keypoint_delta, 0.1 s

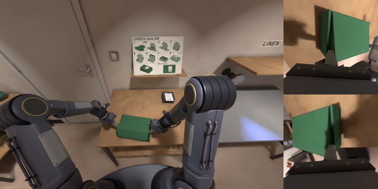R 68 653 325, -48 87 9, 86 49 -15, 0. L -191 652 367, 49 87 -8, 86 -49 -15, 0. Base. Camera 767, 0 68 74, 100 0 0

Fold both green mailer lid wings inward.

R499481507496497500503502499 L503481506501499500501500500 B500500500
